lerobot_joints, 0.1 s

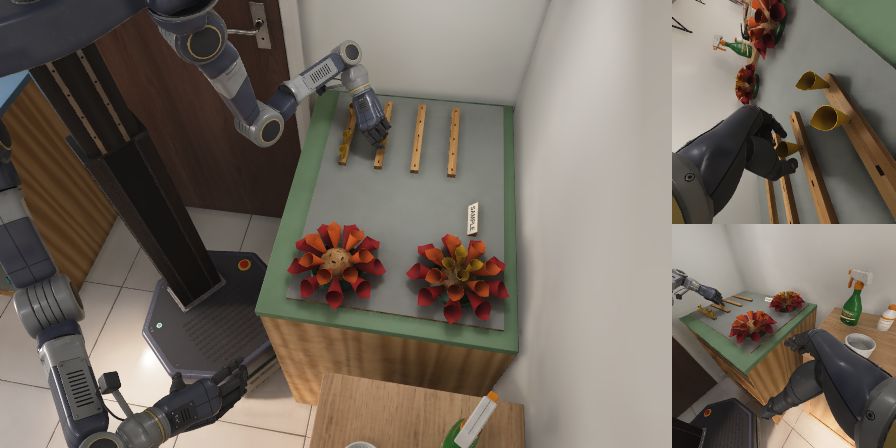R joints 17 44 -11 45 65 -104 -47, 500 -123 174, -55 42 -72, 52 85 10, 96, tips 15 -12 123, 21 106 124, 4 106 125, -13 107 122, -28 104 102. L joints 84 20 12 70 41 -98 -142, 211 587 59, 32 38 -87, -76 65 1, 23, tips 15 -21 125, 15 -73 125, 6 -44 74, -10 -40 66, -21 -39 60. Torso joints 698. Base. Camera 899 -103 1066, -45 34 -83, 65 76 -5
{"right_j1.pos": 16.5, "right_j2.pos": 44.3, "right_j3.pos": -11.2, "right_j4.pos": 45.0, "right_j5.pos": 65.4, "right_j6.pos": -104.0, "right_j7.pos": -46.8, "right_grip.pos": 100, "right_thumb_x.pos": 14.9, "right_thumb_y.pos": -12.0, "right_thumb_z.pos": 123.1, "right_index_x.pos": 21.1, "right_index_y.pos": 105.6, "right_index_z.pos": 124.2, "right_middle_x.pos": 4.0, "right_middle_y.pos": 106.3, "right_middle_z.pos": 125.3, "right_ring_x.pos": -12.5, "right_ring_y.pos": 106.7, "right_ring_z.pos": 121.6, "right_little_x.pos": -28.1, "right_little_y.pos": 104.3, "right_little_z.pos": 102.2, "left_j1.pos": 83.8, "left_j2.pos": 19.9, "left_j3.pos": 11.8, "left_j4.pos": 70.2, "left_j5.pos": 41.1, "left_j6.pos": -98.5, "left_j7.pos": -142.2, "left_grip.pos": 24, "left_thumb_x.pos": 14.8, "left_thumb_y.pos": -20.7, "left_thumb_z.pos": 124.7, "left_index_x.pos": 15.4, "left_index_y.pos": -73.0, "left_index_z.pos": 125.2, "left_middle_x.pos": 6.5, "left_middle_y.pos": -43.6, "left_middle_z.pos": 73.7, "left_ring_x.pos": -9.9, "left_ring_y.pos": -40.1, "left_ring_z.pos": 66.0, "left_little_x.pos": -21.4, "left_little_y.pos": -38.8, "left_little_z.pos": 59.8, "t1.pos": 697.6, "forward.pos": 0.0, "left.pos": 0.0, "turn_left.pos": 0.0}

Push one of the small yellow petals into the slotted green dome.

{"right_j1.pos": 16.5, "right_j2.pos": 44.3, "right_j3.pos": -11.2, "right_j4.pos": 45.0, "right_j5.pos": 65.4, "right_j6.pos": -104.0, "right_j7.pos": -46.8, "right_grip.pos": 100, "right_thumb_x.pos": 14.9, "right_thumb_y.pos": -12.0, "right_thumb_z.pos": 123.1, "right_index_x.pos": 21.1, "right_index_y.pos": 105.6, "right_index_z.pos": 124.3, "right_middle_x.pos": 3.9, "right_middle_y.pos": 106.3, "right_middle_z.pos": 125.3, "right_ring_x.pos": -12.6, "right_ring_y.pos": 106.7, "right_ring_z.pos": 121.6, "right_little_x.pos": -28.2, "right_little_y.pos": 104.3, "right_little_z.pos": 102.2, "left_j1.pos": 83.8, "left_j2.pos": 20.2, "left_j3.pos": 11.8, "left_j4.pos": 69.8, "left_j5.pos": 41.1, "left_j6.pos": -98.3, "left_j7.pos": -142.4, "left_grip.pos": 16, "left_thumb_x.pos": 14.8, "left_thumb_y.pos": -26.7, "left_thumb_z.pos": 124.7, "left_index_x.pos": 14.3, "left_index_y.pos": -69.0, "left_index_z.pos": 125.2, "left_middle_x.pos": 6.5, "left_middle_y.pos": -43.3, "left_middle_z.pos": 73.5, "left_ring_x.pos": -9.9, "left_ring_y.pos": -40.1, "left_ring_z.pos": 65.5, "left_little_x.pos": -20.8, "left_little_y.pos": -38.9, "left_little_z.pos": 59.2, "t1.pos": 697.5, "forward.pos": 0.0, "left.pos": 0.0, "turn_left.pos": 0.0}
